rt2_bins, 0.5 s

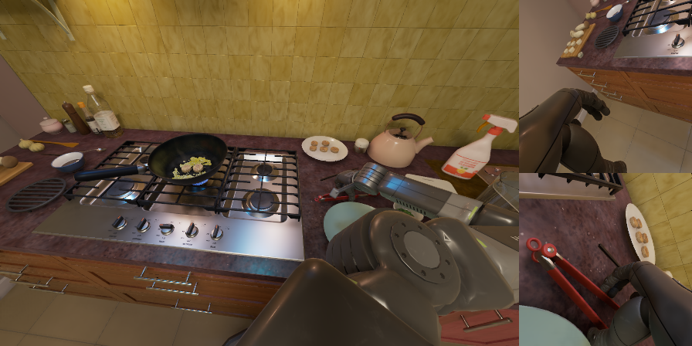R 144 -650 20, -18 -29 -94, 84 -54 0, 51, tips 15 14 125, 23 80 126, 6 80 125, -10 41 66, -22 39 59. L 382 292 224, 0 0 -100, -100 0 0, 68, tips 15 -5 125, 24 -88 125, 7 -89 126, -10 -41 66, -22 -39 59. Base. Head -46 42. Camera 47 -61 569, 52 -53 -67, -72 -70 0

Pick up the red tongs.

0 128 128 128 128 128 128 166 128 135 128 128 119 128 128 121 128 128 128 128 128 128 128 128 128 128 128 128 128 74 128 128 128 128 128 128 128 128 128 128 128 128 128 128 128 128 128 128 128 128
